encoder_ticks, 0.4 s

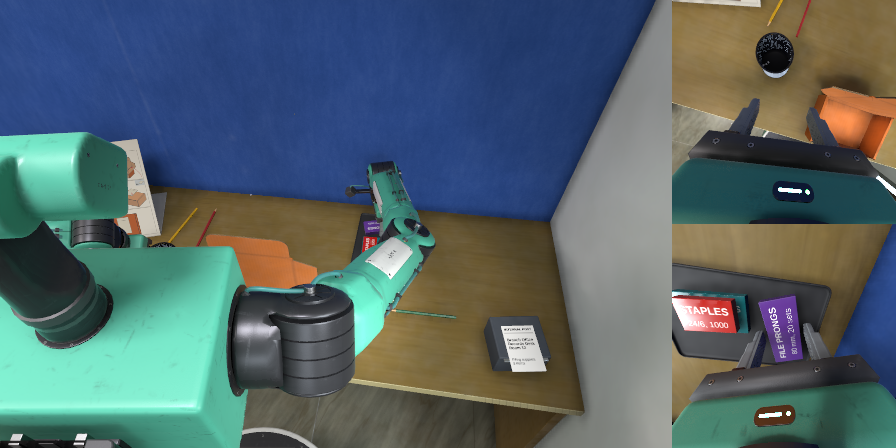R joints 54 26 -59 36 60 -72 -91, 727 -393 21, 0 -1 -100, 99 13 0, 57. L joints 58 53 -80 137 43 -90 81, 443 193 242, 37 0 -93, 0 -100 0, 70. Torso joints 752. Base. Camera -195 -303 1094, 65 3 -76, 1 -100 -4
2666,2342,1374,2454,2728,1233,1013,57,2707,2647,1133,3603,2538,1029,2975,70,752,0,0,2048

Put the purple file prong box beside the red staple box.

2668,2339,1374,2450,2728,1232,1010,47,2707,2647,1133,3603,2538,1029,2975,70,752,0,0,2048
